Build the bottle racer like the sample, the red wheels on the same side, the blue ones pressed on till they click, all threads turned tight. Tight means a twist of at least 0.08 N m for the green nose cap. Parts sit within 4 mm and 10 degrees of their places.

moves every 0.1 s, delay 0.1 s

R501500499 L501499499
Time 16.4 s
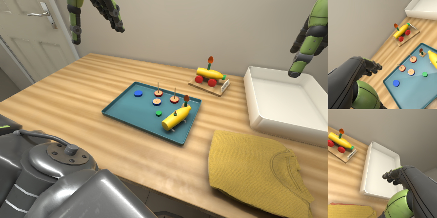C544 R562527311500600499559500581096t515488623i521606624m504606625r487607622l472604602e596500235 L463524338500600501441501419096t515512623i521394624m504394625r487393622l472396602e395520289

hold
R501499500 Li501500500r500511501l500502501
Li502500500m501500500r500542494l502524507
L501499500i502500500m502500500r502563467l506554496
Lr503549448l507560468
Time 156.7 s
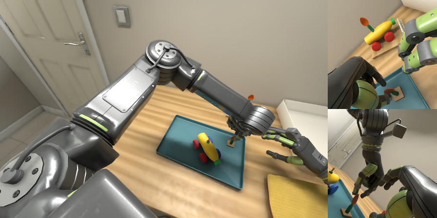C544 R595611318448557564464418544056t515511624i524582625m507582625r490540566l478539560e612603206 L576619334500600500462500408006t515468624i516438625m506456575r490460566l479461560e498542333

L499503500
hold
hold
L498501499500501500500t500495500i500503501
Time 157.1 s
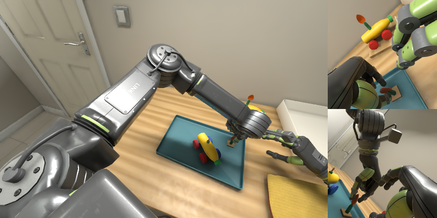C544 R595611318448557564464418544056t515511624i524582625m507582625r490540566l478539560e612603206 L576621334500600500461500408006t515468624i516438625m506456575r490460566l479461560e499543334

L498502499500502501500
Lt500495500i500505500
Lt500495500i501506500
Lt500496500i501506500
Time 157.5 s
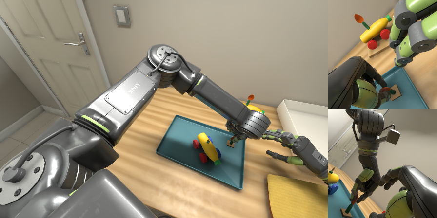C544 R595611318448557564464418544056t515511624i524582625m507582625r490540566l478539560e612603206 L575622333499600500460500408000t515462625i516443626m506457575r490460566l479461560e499544334

Lt500495500i501506500
Lt500499500i500504499
Lt500495498i500507497m500500498r500500498l500500499
L499497500t501490496i502511496m500500497r500500497l501500497
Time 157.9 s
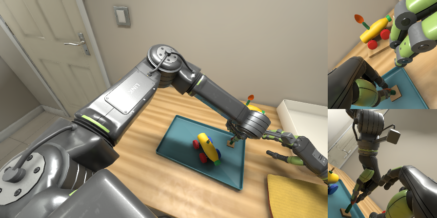C544 R595611318448557564464418544056t515511624i524582625m507582625r490540566l478539560e612603206 L576622333499600500460500408000t515461625i516446626m506457575r490460566l479461560e499544334

L499494500t501489495i502511495m500500497r500500497
L498489500t501489496i502511496m500500497r500500497l501499497
L498485499m500500497r500500497
L496482499500502500500m500500497r500500497l500500498
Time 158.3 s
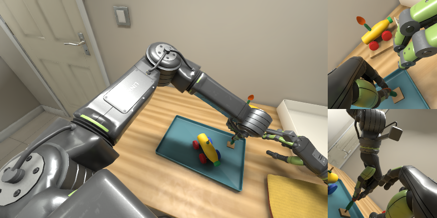C544 R595611318448557564464418544056t515511624i524582625m507582625r490540566l478539560e612603206 L575618333500600500460500408000t515459624i517447625m506456570r490460562l479460556e498541334

L492480499500505500500m500500497r500500497l500500498
L482478497499513501500
L471476494497521502500m500500497r500499497l500499498
L461476492497529501500
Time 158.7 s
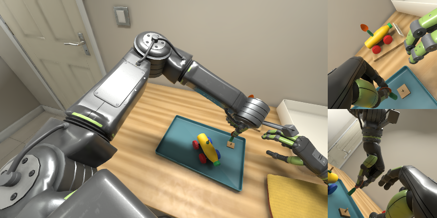C544 R595611318448557564465418544056t515511624i524582625m507582625r490540566l478539560e611603207 L570611332498600499447499415000t515459624i517447626m506456567r491460559l479460554e492537336

L456479490498533500500m500500497l500499498
L455483490499534499500m500499498r499499499
L459488490500532498500
L469493492501524498500
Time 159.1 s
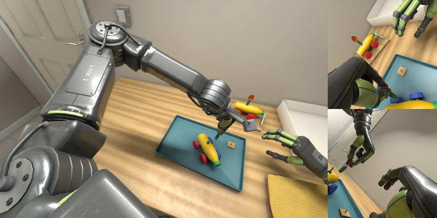C544 R595611318448557564464418544056t515511624i524582625m507582625r490540566l478539560e612603206 L552602328498600499414498450000t515459624i517447626m506456564r490459557l478459552e466532340

L479496495500516499500m500499499r500499499l500499499
L490498498500508500500
L497499499500502500500
hold
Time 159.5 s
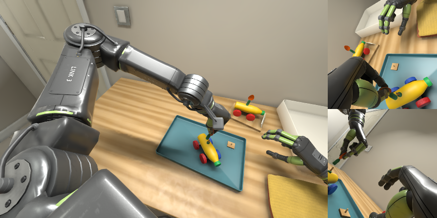C544 R595611318448557564464418544056t515511624i524582625m507582625r490540566l478539560e612603207 L545601326500600500405500468000t515459624i517447626m506455563r490458556l478458551e451533340

hold
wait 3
L500500499
hold
hold
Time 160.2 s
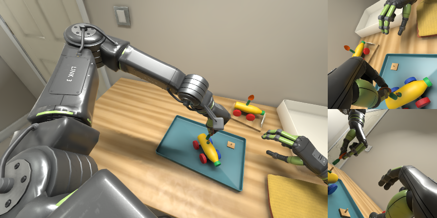C544 R595611318448557564464418544056t515511624i524582625m507582625r490540566l478539560e612603207 L545601326500600500405500468000t515459624i517447626m506455563r490458556l478458551e451533340

hold
L499499499501500497500e498498499
L499499498502501494500e493503500
L498498497503501491500
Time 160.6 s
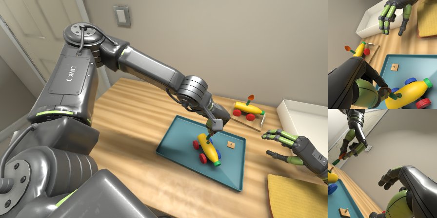C544 R595611318448557564464418544056t515511624i524582625m507582625r490540566l478539560e612603206 L545601326503600501405503468000t515459624i517447626m506455563r490458556l478458551e451533340

L497499497504501488500
L498499497503501489500
L498499498502501492500
hold
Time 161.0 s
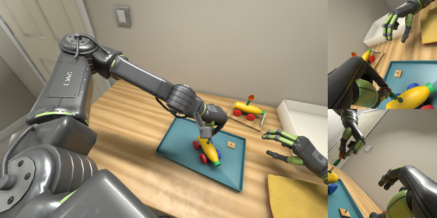C544 R595611318448557564464418544056t515511624i524582625m507582625r490540566l478539560e612603207 L546601325518598506407519470000t515459624i517447626m506455563r490458556l478458551e445539340

hold
L500499499
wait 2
L499500499
L499502499500499499500
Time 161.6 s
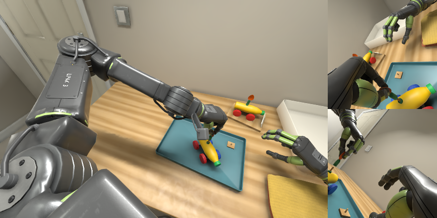C544 R595611318448557564464418544056t515511624i524582625m507582625r490540566l478539560e612603207 L545601325520598506407521470000t515459624i517447626m506455563r490458556l478458551e443540340

L499504499
L499506499
L500505499
L500503499
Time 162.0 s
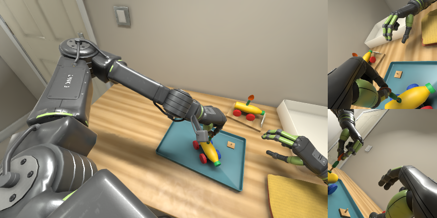C544 R595611318448557564464418544056t515511624i524582625m507582625r490540566l478539560e612603207 L545603325520598506407521469000t515459624i517447626m506455563r490458556l478458551e443543341

hold
hold
hold
L499502500
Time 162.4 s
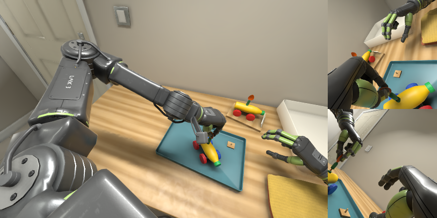C544 R595611318448557564464418544056t515511624i524582625m507582625r490540566l478539560e612603207 L545604325520598506407521470000t515459624i517447626m506455563r490458556l478458551e444543341

L499504500500501500500
L499506500
L499505500
hold
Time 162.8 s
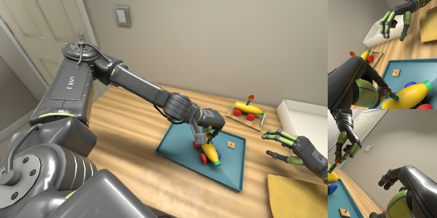C544 R595611318448557564464418544056t515511624i524582625m507582625r490540566l478539560e612603207 L545606325520598506407521470000t515459624i517447626m506455563r490458556l478458551e444544341

L499500499
hold
hold
hold
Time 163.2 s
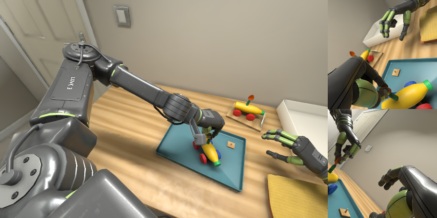C544 R595611318448557564464418544056t515511624i524582625m507582625r490540566l478539560e612603207 L545607325521598506407522470000t515458624i517447626m506455563r490458556l478458551e443545341

L499499499t501492497i501510496r500499500
L499497499t501497499i501504499
L499494499t500501500i500499500r500501500
L498491499t500502500i500497500r500501500
L497485499t500504500i499495500
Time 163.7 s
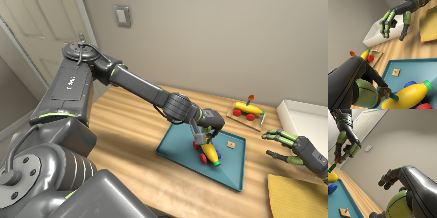C544 R595611318448557564464418544056t515511624i524582625m507582625r490540566l478539560e612603207 L545606325520598506407521470000t515460624i517447626m506455563r490458556l478458551e443544341

L496482499t500514500i499486499m500502503r500500503l500501503
L496484498i499488500m500501504r500501503
L497489498t500508500i499492500m500501507r500501507l501502506
L499494499m500500505l500501503e499494499
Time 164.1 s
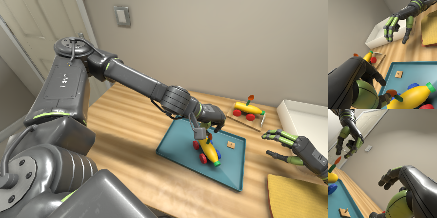C544 R595611318448557564464418544056t515511624i524582625m507582625r490540566l478539560e612603207 L544600325521598506407521470011t515471624i516435625m506456565r490459559l478459553e441541340

Lm500500502l500500503e500496500
Lm500500502r500500502l500500502
Lm500500502r500500502
Lm500500502
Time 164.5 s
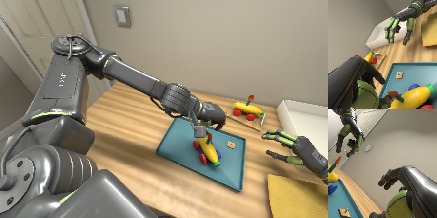C544 R595611318448557564464418544056t515511624i524582625m507582625r490540566l478539560e612603207 L544599325521598506407521470014t515473624i515432625m506456571r490459565l478460558e441539340

Lt500501500m500500502l501500501
L498497501m500500502
L496494508500498500500m500500502l500501501
L493490519500494499500l500501501
L489485533501490499500m500500501
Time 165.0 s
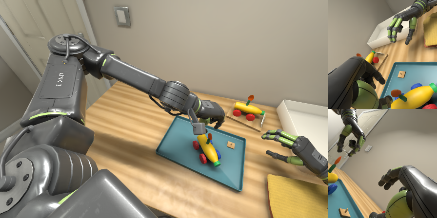C544 R595611318448557564464418544056t515511624i524582625m507582625r490540566l478539560e612603207 L542597327521598507408522468015t515474624i515432625m506457573r490459566l479461559e439539339

L486483544501488499500
L484486549501487498500
L484491546501487498500e483501493
L488495534501490498500
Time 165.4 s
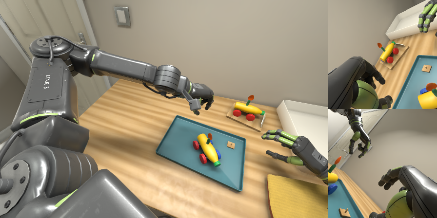C544 R595611318448557564464418544056t515511624i524582625m507582625r490540566l478539560e612603207 L536591347521597511415524452015t515474624i515432625m506457574r490459566l479461560e431539336

L493497521501494499500
L497498509
L499499501501499500500
hold
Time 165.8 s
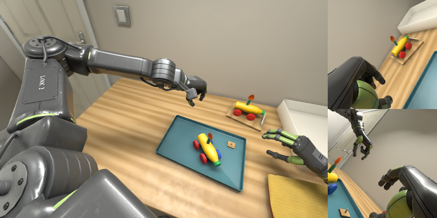C544 R595611318448557564464418544056t515511624i524582625m507582625r490540566l478539560e612603206 L533590355522597514420526446015t515474624i515432625m506457574r490459566l479461560e428539334

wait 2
L500499499
hold
L501499498
hold
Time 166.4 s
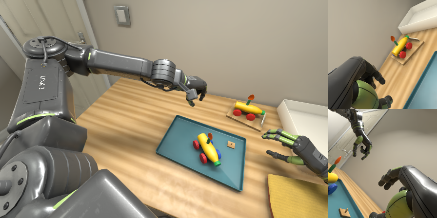C544 R595611318448557564464418544056t515511624i524582625m507582625r490540566l478539560e612603206 L534590355522597514420526446015t515474624i515432625m506457574r490459566l479461560e428539335

hold
hold
hold
hold
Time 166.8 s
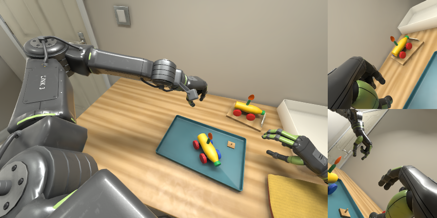C544 R595611318448557564464418544056t515511624i524582625m507582625r490540566l478539560e612603206 L534590354522597514420526446015t515474624i515432625m506457574r490459566l479461560e428539335

hold
hold
hold
hold
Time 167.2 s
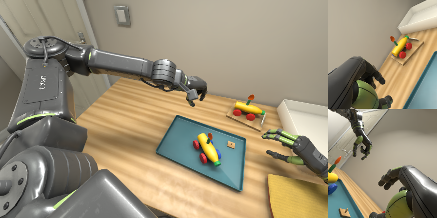C544 R595611318448557564464418544056t515511624i524582625m507582625r490540566l478539560e612603206 L534590354522597514420526446015t515474624i515432625m506457574r490459566l479461560e428539335

done
